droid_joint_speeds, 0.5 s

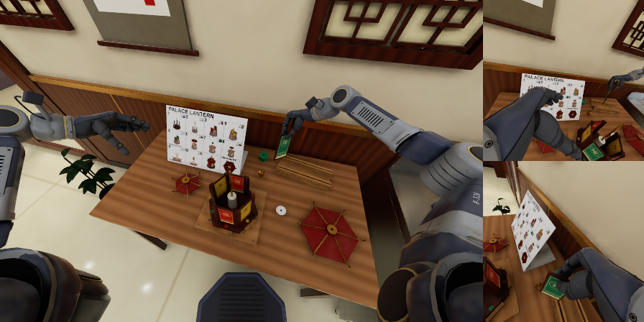R joints 40 85 -90 58 114 -56 -9, 631 -177 276, -20 33 -92, 90 44 -4, 0, tips 15 38 124, 23 53 125, 7 53 125, -10 42 56, -22 41 51. L joints 76 67 -58 80 111 -81 8, 489 323 389, -11 -78 -62, -99 14 0, 96, tips 15 12 123, 21 -106 124, 4 -106 125, -13 -107 122, -28 -104 102. Torso joints 642. Base. Camera 111 1 739, 64 0 -77, 1 -100 0

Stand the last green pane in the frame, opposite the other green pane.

[-0.16, 0.03, 0.13, -0.12, 0.25, -0.47, -0.55, 1.00, 0.000, 0.000, 0.000, 0.000, 0.000, 0.000, 0.000, 0.000, 0.000, 0.000, 0.000, 0.000, 0.000, 0.000, 0.000, 0.00, 0.00, 0.00, 0.00, 0.00, 0.00, 0.00, 0.00, 0.000, 0.000, 0.000, 0.000, 0.000, 0.000, 0.000, 0.000, 0.000, 0.000, 0.000, 0.000, 0.000, 0.000, 0.000, -0.001, 0.000, 0.000, 0.000]
